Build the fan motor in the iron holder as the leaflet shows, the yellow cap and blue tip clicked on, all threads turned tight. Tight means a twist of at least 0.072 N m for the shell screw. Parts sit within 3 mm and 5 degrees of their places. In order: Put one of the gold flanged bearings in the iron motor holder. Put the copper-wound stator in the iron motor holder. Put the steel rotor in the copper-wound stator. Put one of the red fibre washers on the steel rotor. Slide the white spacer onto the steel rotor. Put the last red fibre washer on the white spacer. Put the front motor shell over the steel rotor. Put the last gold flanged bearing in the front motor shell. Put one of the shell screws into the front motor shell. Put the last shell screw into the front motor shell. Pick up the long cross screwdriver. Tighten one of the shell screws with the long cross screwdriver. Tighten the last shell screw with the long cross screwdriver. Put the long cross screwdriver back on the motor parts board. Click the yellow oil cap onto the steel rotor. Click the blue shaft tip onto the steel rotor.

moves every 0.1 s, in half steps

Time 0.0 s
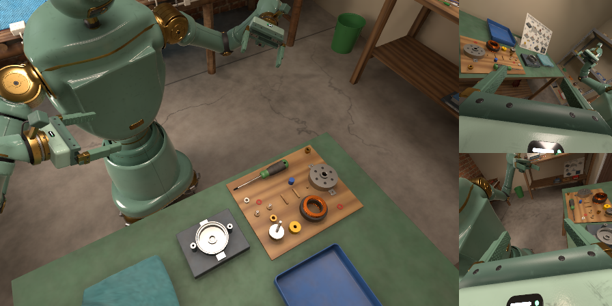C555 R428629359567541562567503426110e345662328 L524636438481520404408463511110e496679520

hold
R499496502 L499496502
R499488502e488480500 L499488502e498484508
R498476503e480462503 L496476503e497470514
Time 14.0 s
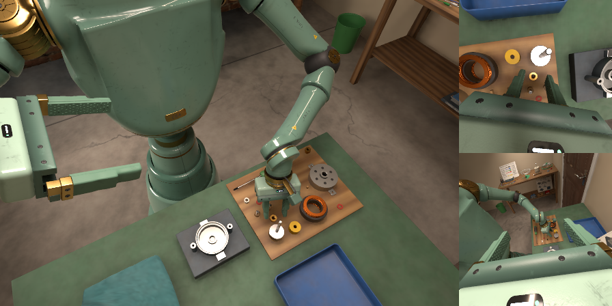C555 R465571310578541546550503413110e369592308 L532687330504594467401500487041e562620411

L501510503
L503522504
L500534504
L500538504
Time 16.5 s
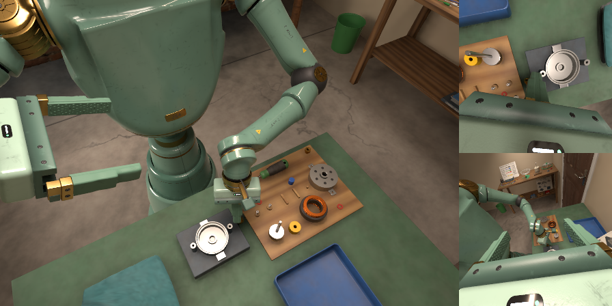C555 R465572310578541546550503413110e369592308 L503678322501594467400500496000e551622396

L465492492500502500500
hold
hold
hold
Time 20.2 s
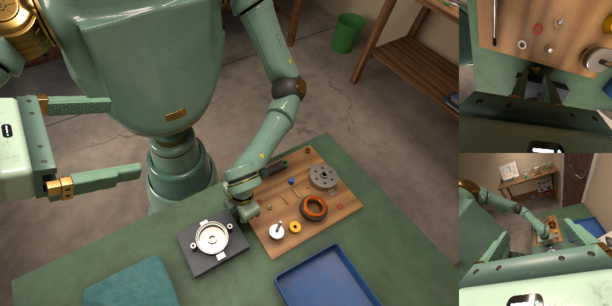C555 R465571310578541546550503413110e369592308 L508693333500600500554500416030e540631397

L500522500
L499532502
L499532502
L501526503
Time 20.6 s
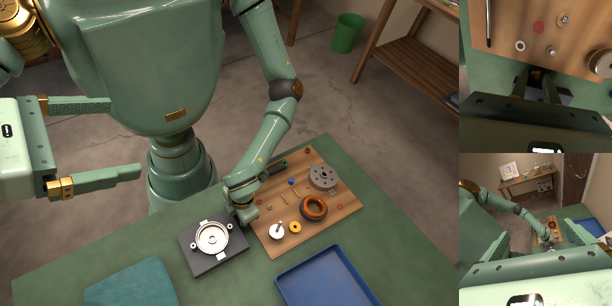C555 R465571310578541546550503413110e369592308 L508699332500600500554500416030e538633397

L502518501
hold
L500502500
hold
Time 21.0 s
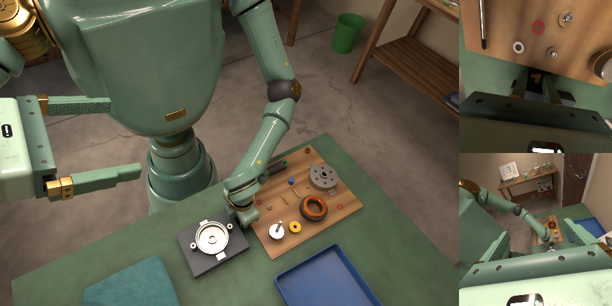C555 R465571310578541546550503413110e369592308 L508702332500600500554500416030e537633397

L499500502499500502470
hold
hold
hold
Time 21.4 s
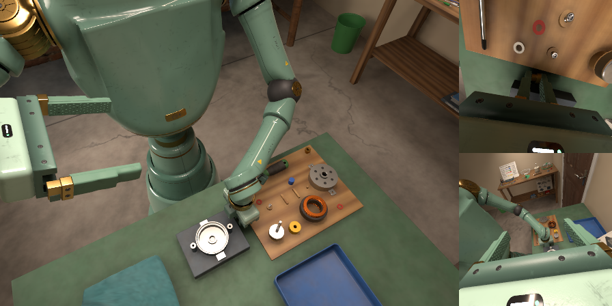C555 R465571310578541546550503413110e369592308 L508702333500600500554500416018e537634398

hold
hold
L500484500
L500470500
L500452500
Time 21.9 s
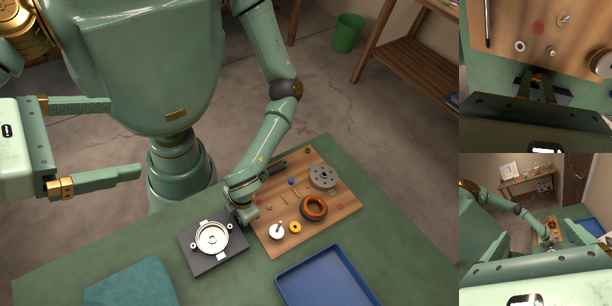C555 R465571310578541546550503413110e369592308 L508698333500600500554500416018e538633398

L501444503500502500500e514492499
L504452505501512498500
L508470507503524499500
L512488511502534501500
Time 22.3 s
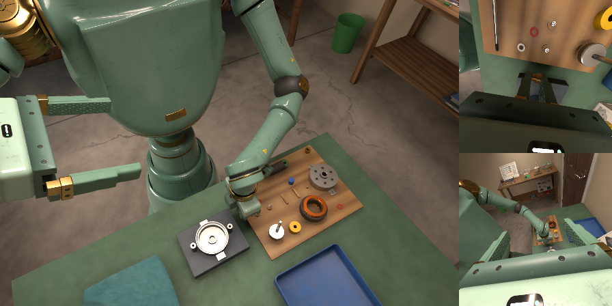C555 R465571310578541546550503413110e369592308 L509689334500600500543500410018e542631398

L515498515500544500500
L514502519500552500500
L518504521500558500500
L519504520502560501500
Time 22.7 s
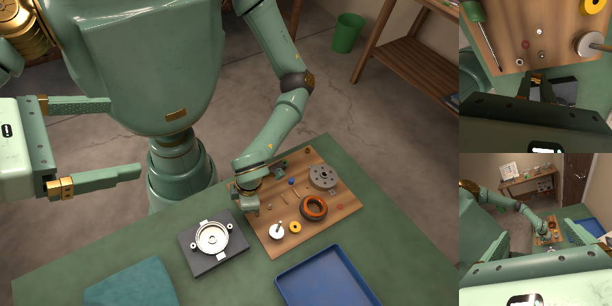C555 R465571310578541546550503413110e369592308 L512690337500600500505500400018e546630401

L519504520502560501500
L519504520500560500500
L518504521500560500500
L520504522500560500500
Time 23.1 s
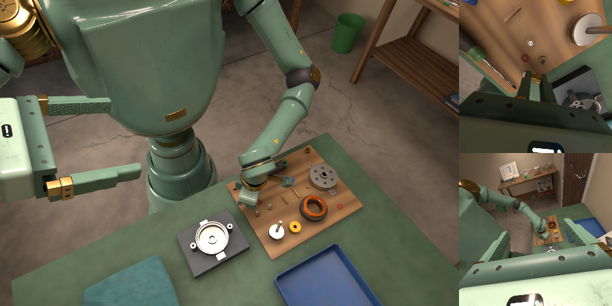C555 R465571310578541546550503413110e369592308 L516691342500600500462500408018e550629404

L521504521502560501500
L519504520502562501500
L519504520500562500500
L519504520500560500500
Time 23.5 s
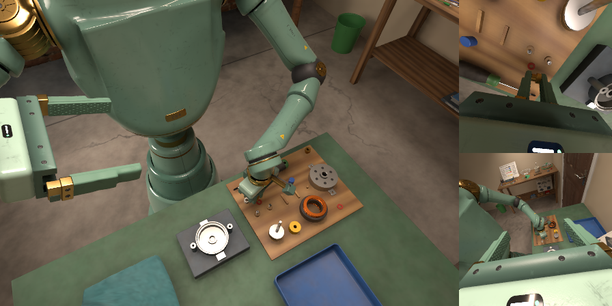C555 R465571310578541546550503413110e369592308 L521692346500600500425500433018e554627408

L520504522500560500500e514498524
L518502521500560500500
L517504519502556501500
L516502516502548501500
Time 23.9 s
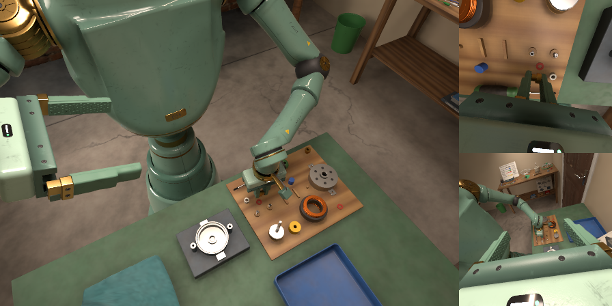C555 R465571310578541546550503413110e369592308 L524693350500600500405500470018e557626412

L515504515500542500500
L515508518500536500500
L517514519500530500500
L517520519499518502500
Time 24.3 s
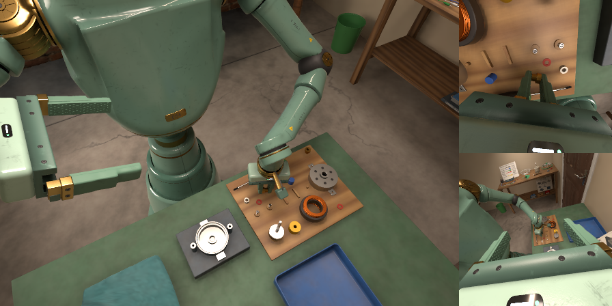C555 R465571310578541546550503413110e369592308 L528695353500600500400500494018e560625416

L515526515
L509524509
L503518504
hold
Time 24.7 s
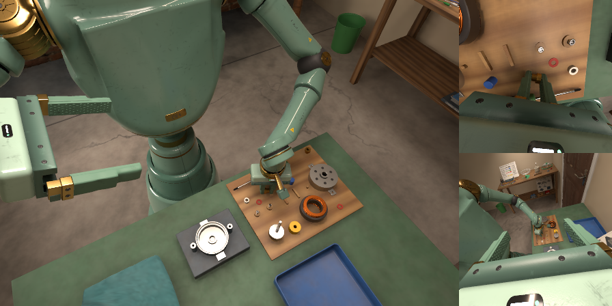C555 R465571310578541546550503413110e369592308 L529700355499600500400499495018e560626418

hold
hold
L502500501500502500516
hold
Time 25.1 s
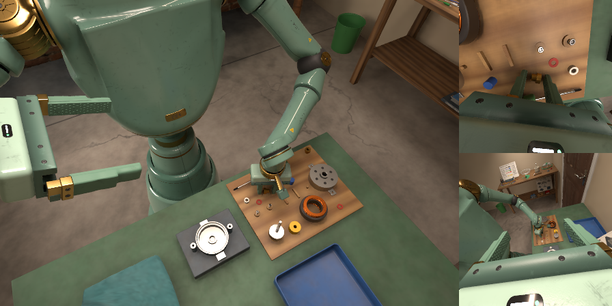C555 R465571310578541546550503413110e369592308 L529700355500600500400500496034e559626418

hold
hold
L499492502
L499480502
L500466500501498498500
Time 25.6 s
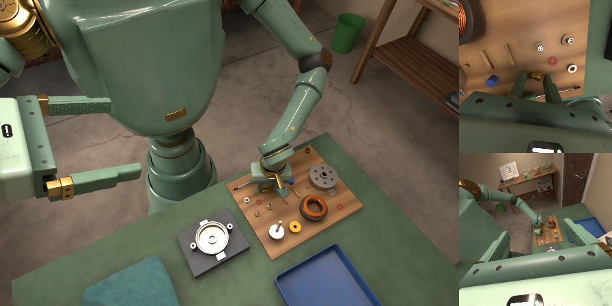C555 R465571310578541546550503413110e369592308 L529697355500600500400500496034e560626418

L498452499
L499450497497492496500
L499464497492484493500
L497480498488476489500
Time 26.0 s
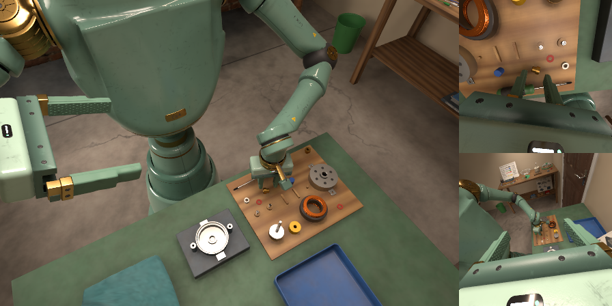C555 R465571310578541546550503413110e369592308 L529689354503600497401502490034e563623418

L497492498485468482500
L496496495482458479500
L496498495479452477500
L495498497477450476500
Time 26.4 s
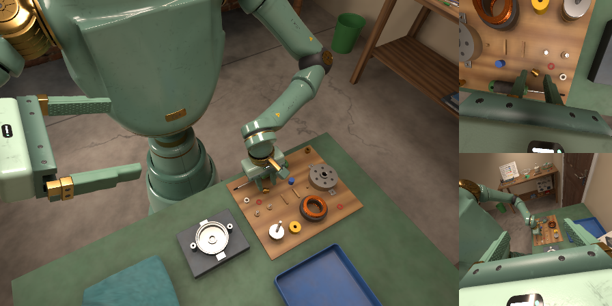C555 R465572310578541546550503413110e369592308 L528688354522597487411514456034e560625418

L495496497475448475500e461536497
L494496499475448475500
L494496499476448473500
L494496499476446473500
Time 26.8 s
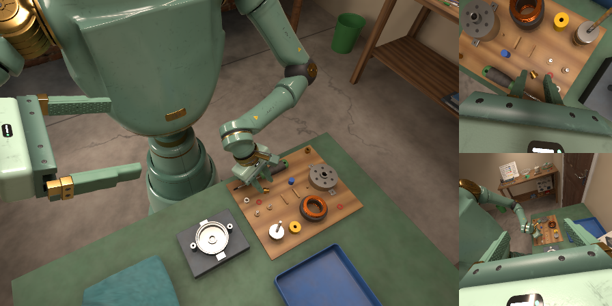C555 R465571310578541546550503413110e369592308 L527687353545588484437518424034e551633417

L494494499476446473500
L495494502476448473500
L494494503476448473500
L493494505479452477500
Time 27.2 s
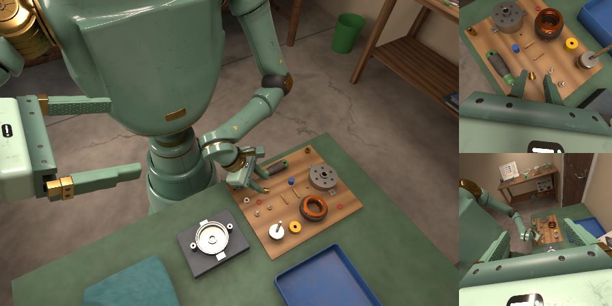C555 R465571310578541546550503413110e369592308 L526686354565575491474511404034e535643417

L493496505482458479500
L491500504483464481500e423526503
L486504504486470483500e426520502
L482510504489476487500e436514499
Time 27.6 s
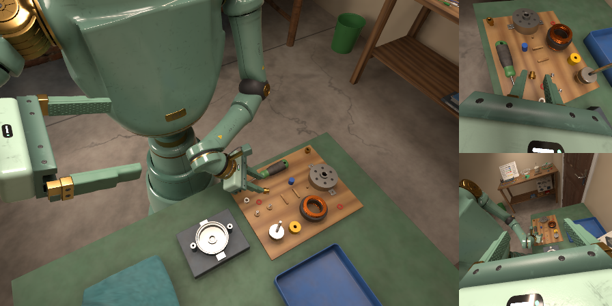C555 R465572310578541546550503413110e369592308 L525687354574567500498503400034e519649417

L478514502493486492500e456506496
L484514500e477502496
hold
L497502501
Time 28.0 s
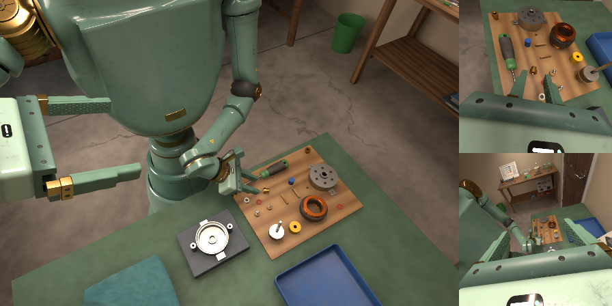C555 R465571310578541546550503413110e369592308 L521689354577564503504500400034e513649417

hold
hold
L506508501500498500500
L511518504
L520528504
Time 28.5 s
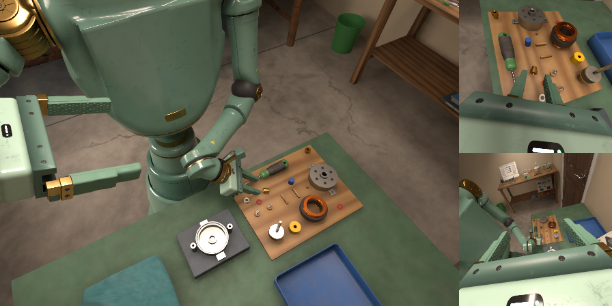C555 R465571310578541546550503413110e369592308 L522691355577564504505500400034e514649416

L525532505
L528530504
L523526504
L517518503
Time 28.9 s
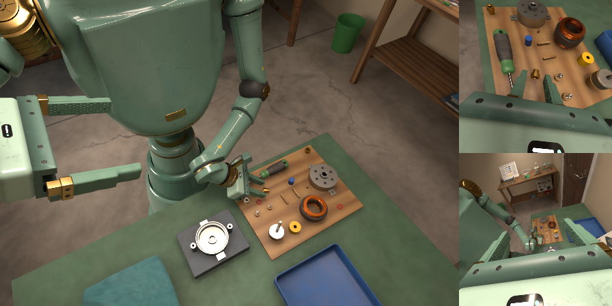C555 R465571310578541546550503413110e369592308 L528697355577564504505500400034e519648416

L511510501
L506504501
hold
L500500500
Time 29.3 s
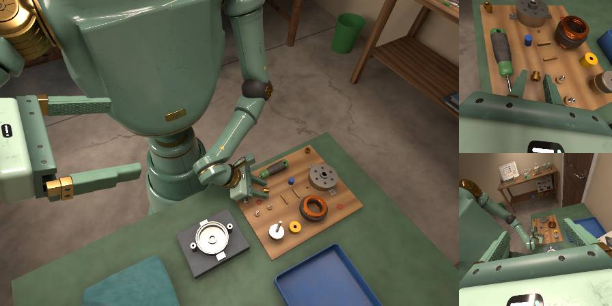C555 R465571310578541546550503413110e369592308 L529699355577564504505500400034e521648415

L500500500499500502466
hold
L499498502500500500500
hold
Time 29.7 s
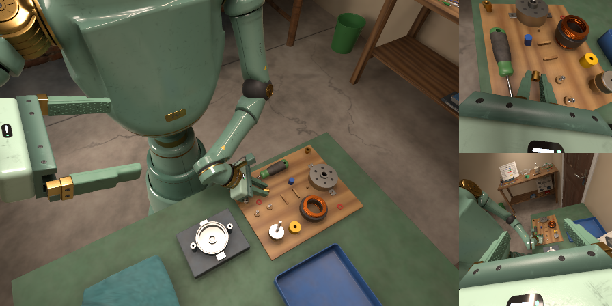C555 R465571310578541546550503413110e369592308 L529699355576565504505500400018e521648416

hold
L500500500
hold
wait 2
L500486500
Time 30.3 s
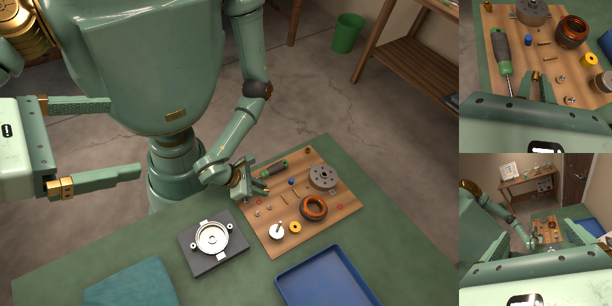C555 R465571310578541546550503413110e369592308 L529699355576564504505500400018e521648416

L500474500
L499464502500500504500
L499462502500500512500
L500474500499500518500
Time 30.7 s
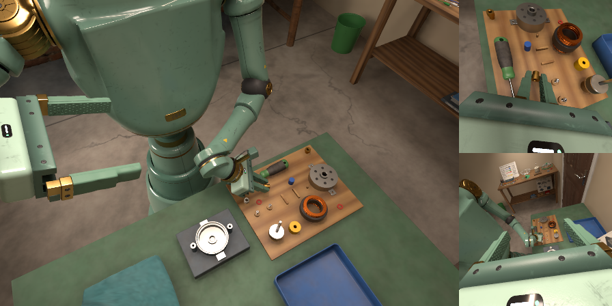C555 R465571310578541546550503413110e369592308 L529692355573568503505500400018e521648418

L500492500499498527500e523496508
L502504501499498538500
L499508502499500547500
L497508501498500554500
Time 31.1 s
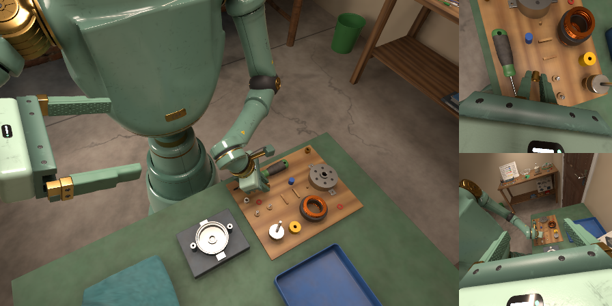C555 R465571310578541546550503413110e369592308 L529692355549587502505500400018e527647421

L496508503497500558500
L495506502499500559500
L495504502499500559500
L496502500497500560500
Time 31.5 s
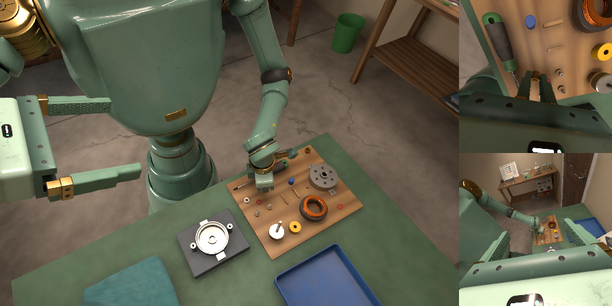C555 R465571310578541546550503413110e369592308 L528693355509600501505500400018e536645425

L495502502497498560500
L495500502498498561500
L495498502497500558500
L496496500498500554500
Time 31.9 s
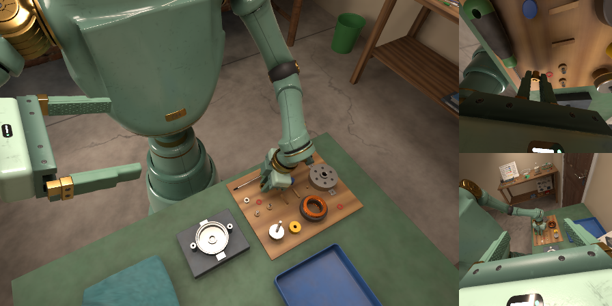C555 R465571310578541546550503413110e369592308 L527693355472596498505500400018e542642429

L496496500498500549500
L498496499498500540500
L502498501499500534500e498500492
L508506502499500527500
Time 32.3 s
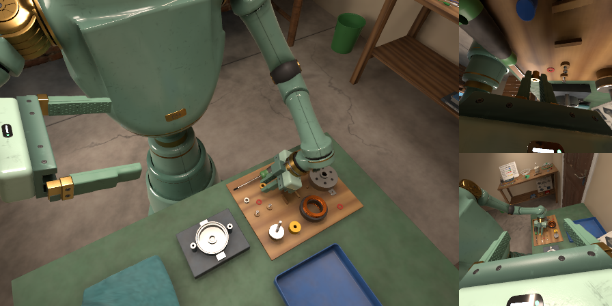C555 R465571310578541546550503413110e369592308 L526692355444583497505500400018e543641428

L514514503499500522500
L517520503
L513520501
L506514501
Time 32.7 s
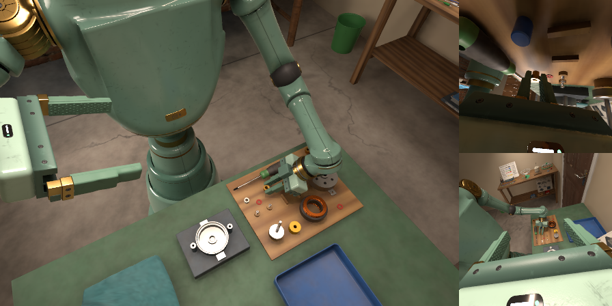C555 R465571310578541546550503413110e369592308 L530696355436576497505500400018e543641425

hold
hold
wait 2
L500504500
L500506500
